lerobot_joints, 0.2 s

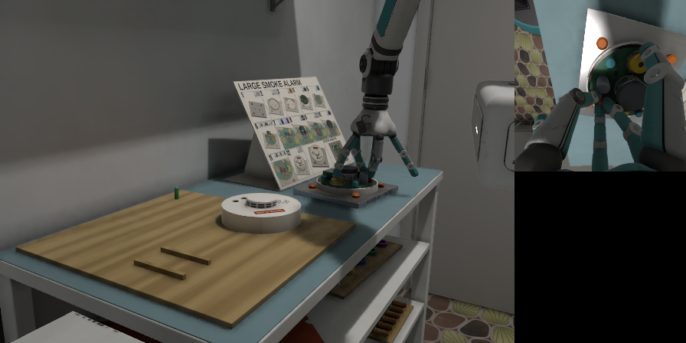R joints 58 48 94 2 37 0, 369 -479 60, 3 0 -100, 50 -87 1, 4, tips 0 -11 147, 89 -29 145, 6 7 147, -6 7 147, -100 -33 140. Torso joints 753. Base. Camera 187 655 326, 38 -90 -23, -92 -39 0
{"j1.pos": 57.8, "j2.pos": 48.0, "j3.pos": 94.3, "j4.pos": 2.5, "j5.pos": 37.0, "j6.pos": 0.4, "grip.pos": 2, "thumb_x.pos": 0.0, "thumb_y.pos": -11.1, "thumb_z.pos": 146.8, "index_x.pos": 88.9, "index_y.pos": -28.7, "index_z.pos": 144.9, "middle_x.pos": 5.9, "middle_y.pos": 7.3, "middle_z.pos": 147.2, "ring_x.pos": -5.8, "ring_y.pos": 7.1, "ring_z.pos": 146.6, "little_x.pos": -99.5, "little_y.pos": -32.5, "little_z.pos": 140.2, "t1.pos": 753.3, "forward.pos": 0.0, "left.pos": 0.0, "turn_left.pos": 0.0}

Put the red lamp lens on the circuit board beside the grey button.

{"j1.pos": 58.0, "j2.pos": 48.1, "j3.pos": 94.5, "j4.pos": 2.5, "j5.pos": 36.7, "j6.pos": 0.2, "grip.pos": 0, "thumb_x.pos": 0.0, "thumb_y.pos": 4.9, "thumb_z.pos": 136.8, "index_x.pos": 88.6, "index_y.pos": -28.6, "index_z.pos": 145.1, "middle_x.pos": -1.1, "middle_y.pos": -5.7, "middle_z.pos": 138.2, "ring_x.pos": 1.2, "ring_y.pos": -4.9, "ring_z.pos": 138.6, "little_x.pos": -99.7, "little_y.pos": -32.7, "little_z.pos": 140.5, "t1.pos": 753.0, "forward.pos": 0.0, "left.pos": 0.0, "turn_left.pos": 0.0}
